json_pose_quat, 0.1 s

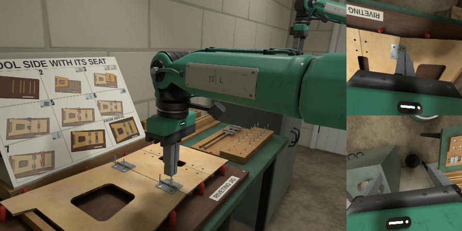R 458 -343 320, 0 0 -100, 0 100 0, 110. L 501 577 81, 0 0 -100, 0 100 0, 1. Base. Camera 218 972 338, 56 -78 -27, -81 -59 4
{"right": {"position": [0.458, -0.343, 0.320], "rotation": [0.001, 0.000, -1.000, 0.000], "gripper": 0.110}, "left": {"position": [0.501, 0.577, 0.081], "rotation": [0.000, 0.002, 1.000, 0.001], "gripper": 0.001}, "base": [0.000, 0.000, 0.000]}

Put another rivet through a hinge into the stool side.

{"left": {"position": [0.501, 0.577, 0.079], "rotation": [0.003, 0.002, 1.000, -0.003], "gripper": 0.005}}
